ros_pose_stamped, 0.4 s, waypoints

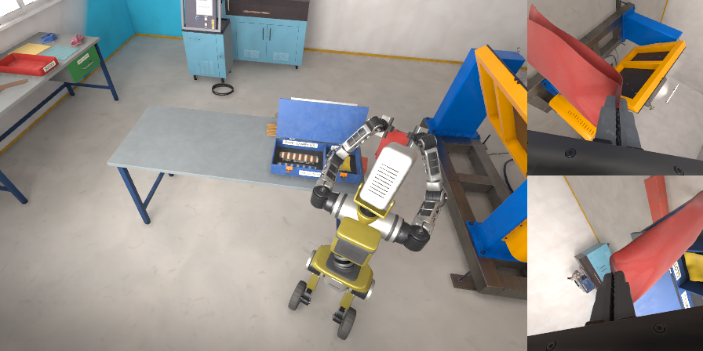R 580 -44 419, 79 36 -49, -53 1 -85, 2. L 590 53 415, 78 -39 -49, 53 -1 85, 2. Base. Camera -873 43 1386, 60 32 -73, 50 -87 2
right_pose: {position: {x: 0.5804, y: -0.0441, z: 0.4189}, orientation: {x: -0.667, y: 0.549, z: -0.224, w: 0.451}}
right_gripper: {position: 0.0018}
left_pose: {position: {x: 0.5897, y: 0.0526, z: 0.4148}, orientation: {x: 0.679, y: 0.534, z: 0.215, w: 0.456}}
left_gripper: {position: 0.0022}
base: {forward: 0.0000, left: 0.0000, turn_left: 0.000}

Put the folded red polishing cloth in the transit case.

right_pose: {position: {x: 0.5803, y: -0.0444, z: 0.4189}, orientation: {x: -0.667, y: 0.549, z: -0.224, w: 0.451}}
right_gripper: {position: 0.0025}
left_pose: {position: {x: 0.5898, y: 0.0523, z: 0.4148}, orientation: {x: 0.679, y: 0.534, z: 0.215, w: 0.455}}
left_gripper: {position: 0.0001}
base: {forward: 0.0204, left: 0.0027, turn_left: 0.207}
